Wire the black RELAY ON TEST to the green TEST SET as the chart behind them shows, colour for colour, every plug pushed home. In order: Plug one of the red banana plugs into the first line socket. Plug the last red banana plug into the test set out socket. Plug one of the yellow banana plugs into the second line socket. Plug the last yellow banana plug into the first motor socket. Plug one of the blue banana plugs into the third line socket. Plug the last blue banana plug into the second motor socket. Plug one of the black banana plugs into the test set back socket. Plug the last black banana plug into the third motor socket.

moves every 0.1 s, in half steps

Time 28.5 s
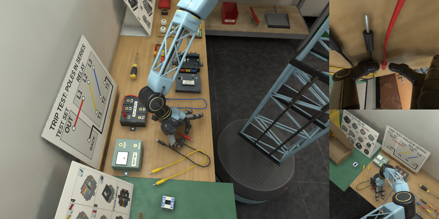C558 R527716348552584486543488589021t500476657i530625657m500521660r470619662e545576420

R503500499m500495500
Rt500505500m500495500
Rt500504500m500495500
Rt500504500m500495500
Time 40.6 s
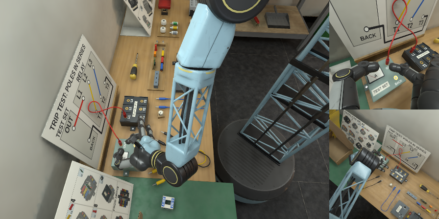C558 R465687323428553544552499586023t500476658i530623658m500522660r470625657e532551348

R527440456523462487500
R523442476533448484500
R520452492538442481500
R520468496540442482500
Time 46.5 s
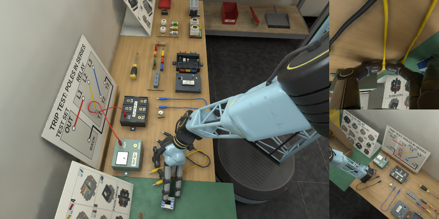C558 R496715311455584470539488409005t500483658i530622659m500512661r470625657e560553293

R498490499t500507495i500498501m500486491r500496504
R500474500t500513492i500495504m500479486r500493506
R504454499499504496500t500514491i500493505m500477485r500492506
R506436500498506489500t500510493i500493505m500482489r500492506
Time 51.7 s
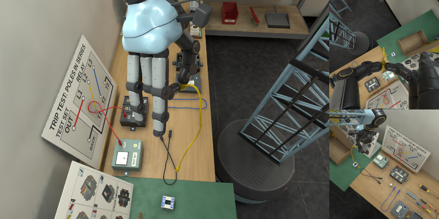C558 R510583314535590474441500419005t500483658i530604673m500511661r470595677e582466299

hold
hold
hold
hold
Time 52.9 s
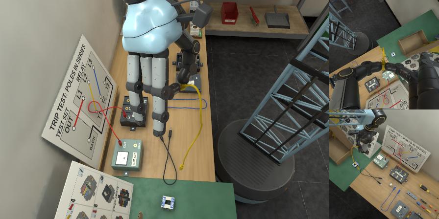C558 R510583314535590474441500419005t500483658i530604673m500511661r470595677e582466299

hold
hold
hold
hold
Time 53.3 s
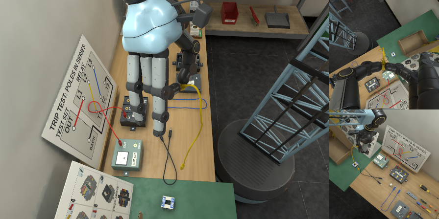C558 R510583314535590474441500419005t500483658i530604673m500511661r470595677e582466299

hold
hold
hold
hold
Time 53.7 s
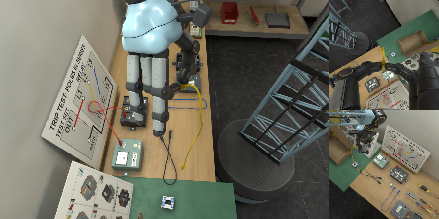C558 R510583314535590474441500419005t500483658i530604673m500511661r470595677e582466299

hold
hold
R499498502
R502498507500502500500
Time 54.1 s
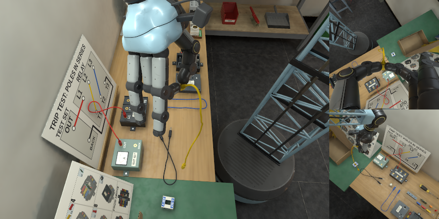C558 R509582314535590474441500419005t500483658i530604673m500511661r470595677e582466299

R504500514498506499500
R509500524497514501500
R511500535496520501500
R517498548493526502500
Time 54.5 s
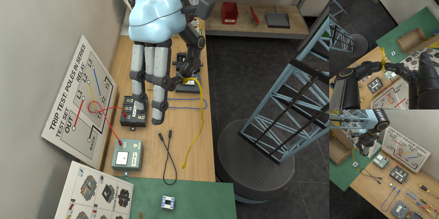C558 R511583319532589468433498426005t500483658i530604673m500511661r470595677e582464301

R520500560493530502500
R525498570493536502500
R531500578494542500500
R534498587494546500500
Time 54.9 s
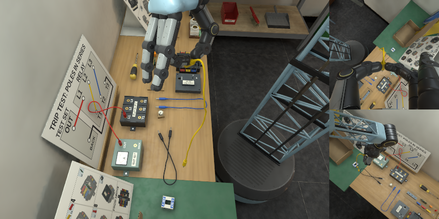C558 R517583334520588456415494448005t500483658i530604673m500511661r470595677e581458308

R536500593496548501500t500508495
R536500594497548503500t500510494m500485490
R539500591499548502500t500511493m500482488
R539502589502546501500t500513492m500480486
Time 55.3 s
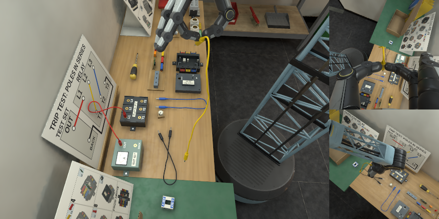C558 R524583353503587450402491480005t500483658i530604673m500511661r470595677e580452317

R539506589503544497500t500515491m500477484
R537522584506542496500t500516490m500475482
R535538577508540496500t500517489m500474481
R534560567513538492500
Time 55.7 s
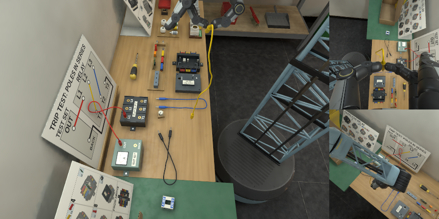C558 R531588370490588454401494510004t500483659i530604673m500511661r470595677e577452322

R531576557517536487500e459554478
R519588544517530487500e452570473
R505590535514524490500e446574484
R487590527506514496500e437574504
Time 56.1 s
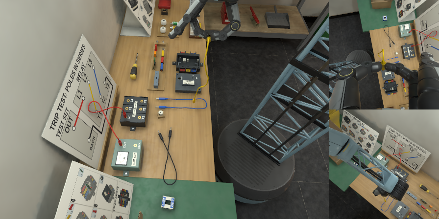C558 R534606379490593465404500529004t500483659i530604673m500511661r470595677e567464319

R471588518497506503500e430574525
R455588508491504508500e430576538
R446586503486506510500e432574545
R439586500483514513500e435576554
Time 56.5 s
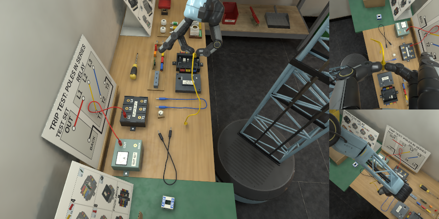C558 R524624381484590459406499533004t500483659i530604673m500511661r470595677e553480326

R431586498480520516500e437576561
R420588498479526518500e442578565
R412586498478528520500e446580566
R403588499478532522500e452584562
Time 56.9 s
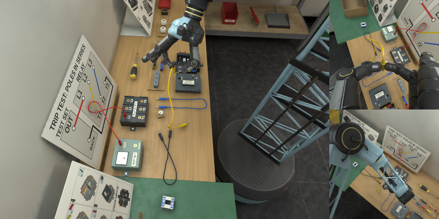C558 R507642380467580451413494550004t500483659i530604673m500511661r470595677e541496339

R397586499479534525500
R395588498479534525500
R395586498481536525500
R402586496482540523500e476592545
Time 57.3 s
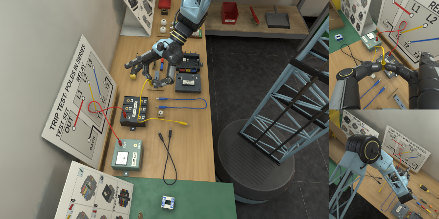C558 R485660380443566451429491570004t500483659i530605673m500511661r470595677e533514352

R409586494480542521500e482596540
R418586491480542521500e487598533
R427584492483544520500e490592528
R437574491486544516500
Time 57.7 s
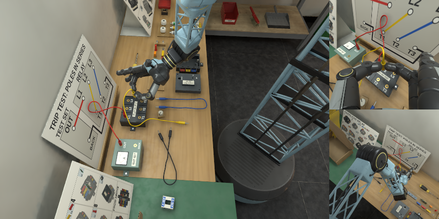C558 R469678379423552463453495588004t500483659i530605672m500511661r470595677e530533359

R448566493487542513500
R456550493490534511500
R464542494491528508500
R474530495494520504500e503536499
